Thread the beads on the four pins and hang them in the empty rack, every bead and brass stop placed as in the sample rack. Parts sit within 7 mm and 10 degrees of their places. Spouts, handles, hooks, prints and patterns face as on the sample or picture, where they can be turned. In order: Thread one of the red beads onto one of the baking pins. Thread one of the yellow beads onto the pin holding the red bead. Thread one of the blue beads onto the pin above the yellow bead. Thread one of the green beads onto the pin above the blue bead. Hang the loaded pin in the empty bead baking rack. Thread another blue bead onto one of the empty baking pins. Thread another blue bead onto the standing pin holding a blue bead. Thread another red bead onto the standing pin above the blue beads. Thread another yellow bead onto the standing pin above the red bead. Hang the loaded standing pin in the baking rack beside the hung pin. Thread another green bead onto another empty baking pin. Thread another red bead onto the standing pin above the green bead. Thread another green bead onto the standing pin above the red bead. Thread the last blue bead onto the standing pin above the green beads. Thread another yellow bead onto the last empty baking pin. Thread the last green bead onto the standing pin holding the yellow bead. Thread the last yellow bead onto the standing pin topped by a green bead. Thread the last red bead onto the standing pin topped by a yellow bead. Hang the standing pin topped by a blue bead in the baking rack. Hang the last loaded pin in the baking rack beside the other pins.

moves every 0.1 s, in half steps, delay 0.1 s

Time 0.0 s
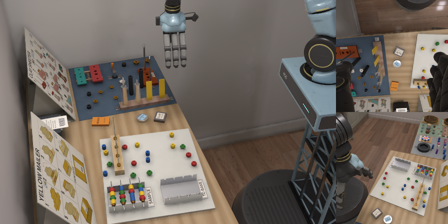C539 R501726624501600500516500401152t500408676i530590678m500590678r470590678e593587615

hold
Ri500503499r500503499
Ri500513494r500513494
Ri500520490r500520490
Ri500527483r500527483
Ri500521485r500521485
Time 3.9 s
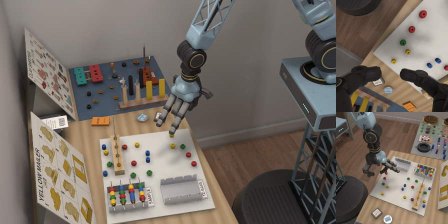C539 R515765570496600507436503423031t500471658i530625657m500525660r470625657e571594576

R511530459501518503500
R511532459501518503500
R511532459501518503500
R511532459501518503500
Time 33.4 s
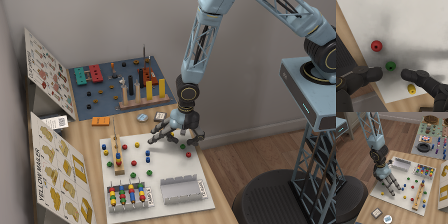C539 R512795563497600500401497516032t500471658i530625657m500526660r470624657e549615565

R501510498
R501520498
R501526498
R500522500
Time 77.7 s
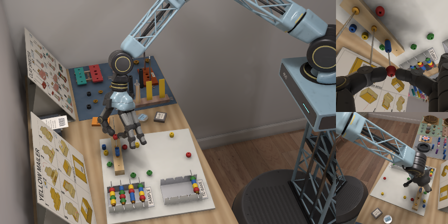C539 R449770544492590458587486452014t500479658i530602674m500516660r470594676e536641622

R502560501
R501544498i500505497m500495498
R500524500t500501499i500502499m500498499
Rt500499500i500501500m500501500
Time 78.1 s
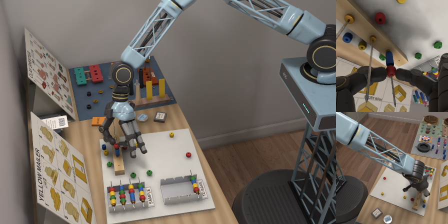C539 R449781543492590458587486452014t500479658i530603673m500516660r470594676e532649622

hold
Rt500498500i500499500m500502500
Ri500498501
Rt500496500i500509495m500505500r500512494
Rt500495500i500516489m500507500r500517491
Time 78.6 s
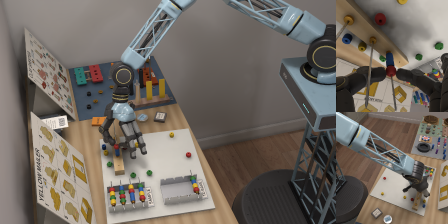C539 R449781544492590458587486452018t500477658i530602674m500518660r470594676e532649622

Rt500497500i500514490r500521488
Ri500512491r500515491
Ri500509492r500511492
Ri500507494r500508493
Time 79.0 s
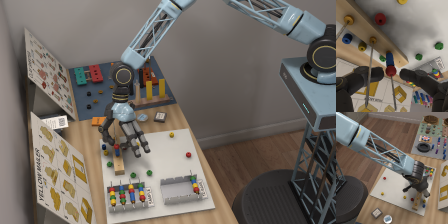C539 R449781544492590458587486452027t500474658i530619662m500524660r470618663e532649622

Rr500506495
Ri500503498
hold
hold
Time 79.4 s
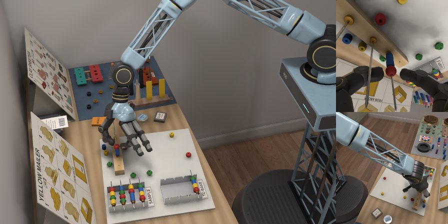C539 R449781544492590458587486452028t500473658i530625657m500524660r470625657e532649622

R500484500
R500466500
R500442500
R503428499
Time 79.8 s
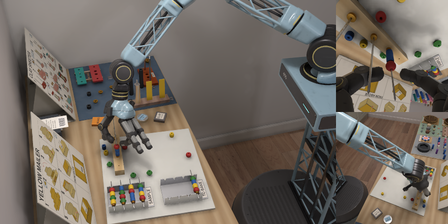C539 R449775544492590458587486452028t500473658i530625657m500524660r470625657e534645622

R503420499
R507426504
R517442518
R531464537
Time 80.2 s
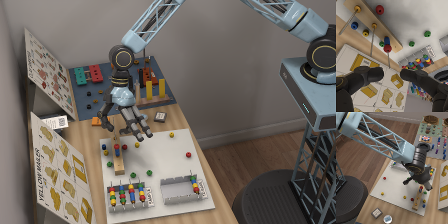C539 R450761545491590458587486452028t500473658i530625657m500524660r470625657e540636624

R549490559508500498500
R559518570518498495500
R556550561524498492500
R543578548527498492500
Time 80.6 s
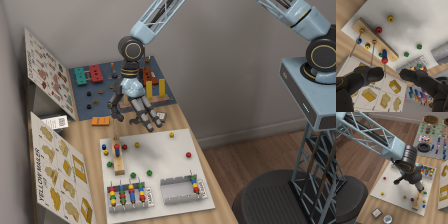C539 R461763557494594467587489452028t500473658i530625657m500524660r470625657e545628625

R530600534530498491500
R521606523533496491500e454522410
R513606513533496491500
R507598507529498493500
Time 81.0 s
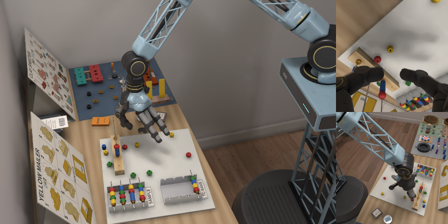C539 R466784564500599486587493452028t500473658i530625657m500524660r470625657e537633611

R502576504522500496500
R502552501517500497500
R498524499
R501510498
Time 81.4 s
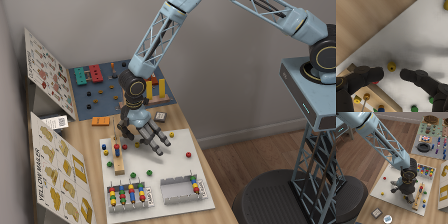C539 R466795564503600498587496451028t500473658i530625657m500524660r470625657e532639600

hold
hold
hold
R501512498
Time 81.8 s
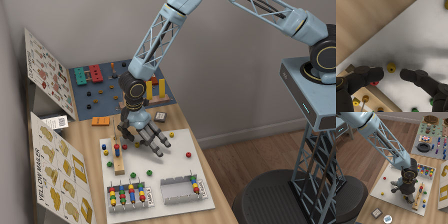C539 R466795564503600498587496451028t500473658i530625657m500524660r470625657e532639600

R501522498
R499526497
R498520499
R500512500
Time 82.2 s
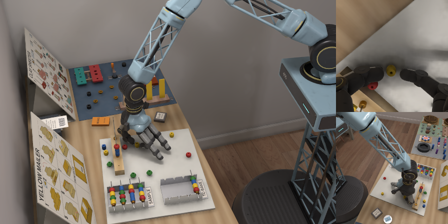C539 R466800564503600498587496451028t500473658i530625657m500524660r470625657e530641599

hold
R500500500
Rt500502500m500498500
Rt500505500m500495500
Rm500495500
Rt500504500m500495500
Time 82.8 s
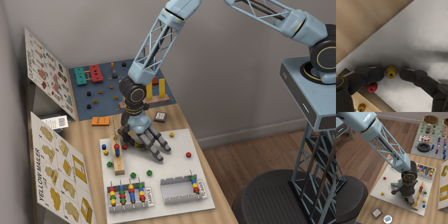C539 R466800564503600498587496451022t500476658i530625657m500522660r470625657e530642599

Rt500503500m500495500
Rt500503500m500495500
Rt500499500m500499500
Rt500500499i500499501m500497498r500499501
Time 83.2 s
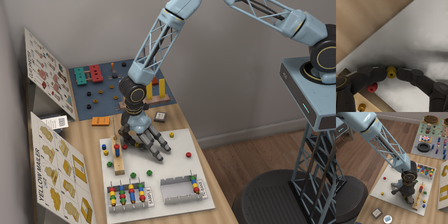C539 R466800564503600498587496451015t500479658i530625657m500517661r470625657e530642599

Rt500502498i500494505m500494496r500494505
Ri500492507m500495497r500491508
R500498500t500504499i500492506m500494498
R500488500i500492506m500495498r500492506
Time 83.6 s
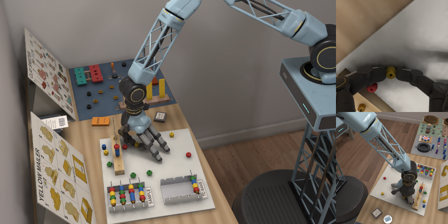C539 R466800564503600498587496451014t500478657i530618663m500516660r470617664e530642599

R500474500t500504499i500492506r500492506
R500450500i500492505r500492505
R502430501i500492505r500494504
R500406500i500493504
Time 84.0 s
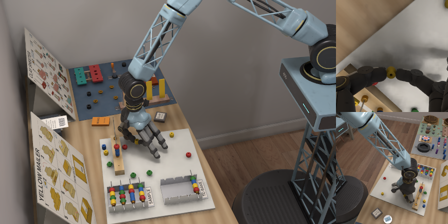C539 R466794564503600498587497451014t500479658i530608669m500516660r470608670e531639600

R499394497501498498500i500492504r500495503
R491394489501490498500
R481406478500482500500i500494503
R463420458500474500500i500494503r500498501
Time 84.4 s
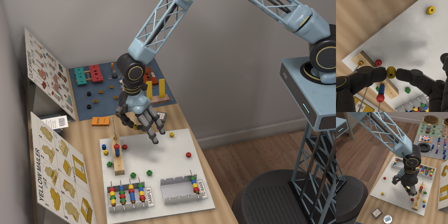C539 R465771562503600499590497457014t500479658i530599674m500516660r470603673e540625601

R447430438500470500500
R437446425501468498500
R438460427501470498500r500498501
R451480441500476500500
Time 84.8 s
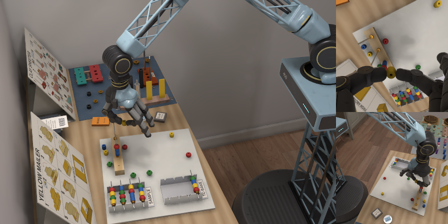C539 R455760551503600499597496474014t500479658i530595676m500516660r470602674e539627598

R466496461499484502500
R484504480499492502500
hold
R500500500
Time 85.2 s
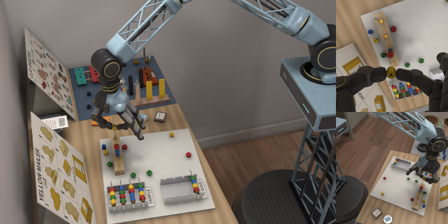C539 R449759544504600499599496484014t500479658i530595676m500516660r470600674e534633593

hold
hold
R500512500
R500524500
R498532499
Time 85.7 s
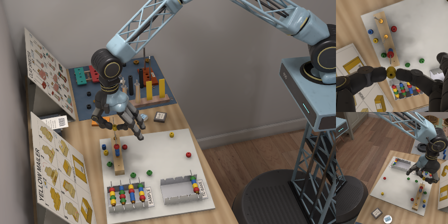C539 R449760544503600499599497484014t500479658i530595676m500516660r470600674e534634593

R498528499
R500524500
R500524500
R500538500
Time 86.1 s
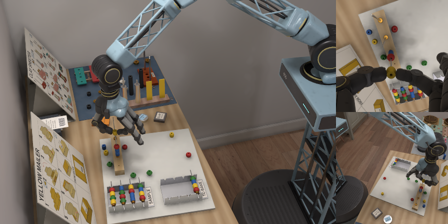C539 R449766544503600499599497484014t500479658i530595676m500516660r470600674e532636593

R500552500
R502556501
R500544500t500503499m500496499r500499500
R500526500t500501500m500499500
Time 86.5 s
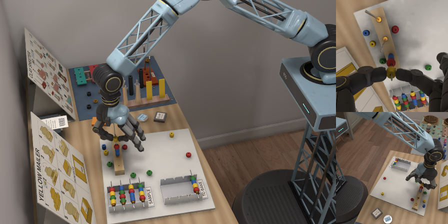C539 R449774544503600499599496484014t500479658i530595676m500516660r470600674e530641592

Rt500499500m500500499r500501500
Rm500500499
Rt500499499m500501499
Rt500499500r500499500
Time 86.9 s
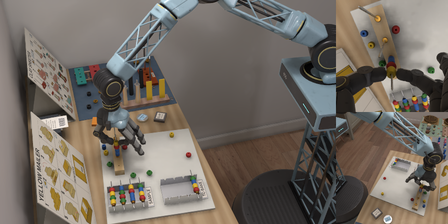C539 R449778544503600499599497484016t500478658i530595676m500517660r470601674e529643592

Rt500496500m500503500
Rt500495500i500510495m500506500r500508495
Rt500497500i500517491m500505500r500515491
Ri500519489r500518487
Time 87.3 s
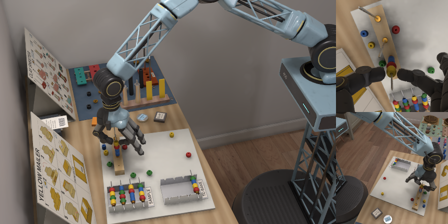C539 R449778544503600499599497484024t500474658i530600674m500522660r470605672e529643592

Ri500515490r500512491
Ri500511492r500509492
Ri500508493r500510492
Ri500506495r500508493
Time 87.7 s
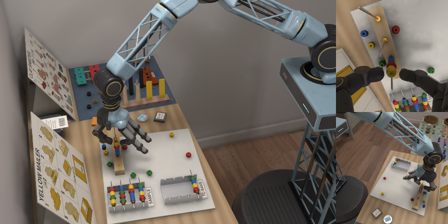C539 R449778544503600499599497484026t500474658i530620662m500523660r470617663e529643592

Ri500505496
Rr500502498
R500492500
R500478500
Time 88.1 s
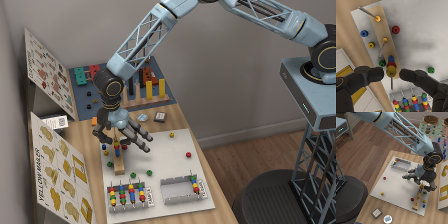C539 R449778544503600499599497484026t500474658i530624658m500523660r470624657e529642592

R500472500507498500500
R501480498518494502500
R502490494528492504500
R503494492536492507500
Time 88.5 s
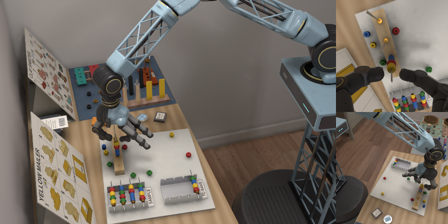C539 R449773544502600507599499486026t500474658i530624657m500523660r470624657e530639585

R503492492540492508500
R502492489542492506500
R499494490543492504500
R501496491544492506500
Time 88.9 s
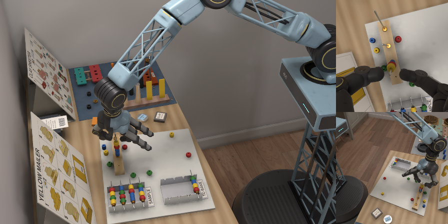C539 R449772543497595532600506493026t500474658i530624657m500523660r470624657e531639567

R504498491544492506500
R503498488544492506500
R502498489544492503500
R502500489544492503500
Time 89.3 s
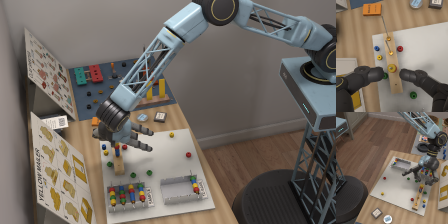C539 R449771542492584554600509500026t500474658i530624657m500523660r470624657e532643553

R502500489544492503500t500504500m500497500
R502500489544492503500t500505500m500495500
R502500489544494503500t500505500
R503500488544494503500t500499500m500499500
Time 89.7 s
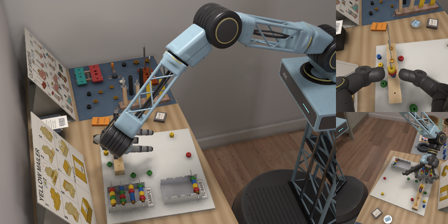C539 R449770540487562577599509509020t500477658i530624657m500520660r470624657e534656534

R503500488544494503500t500501499i500498502m500497498r500497503
R502502489545494501500t500501500i500500499m500499500r500501500
R503502492545496501500t500500499i500500499m500499500r500500499
R504502491545496501500t500502499i500498502m500496499r500498502
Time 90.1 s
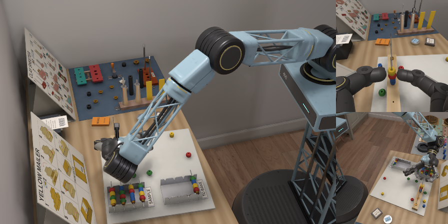C539 R449770539484537591599506515017t500478658i530623659m500518659r470624658e536671521

R503502495543496500500t500500501i500503497m500500501r500501499
R502502501540498501500t500502500i500503497m500498500r500502498
R500502507536498500500t500501501i500505496m500502501r500504496
R499502504528498502500i500503497
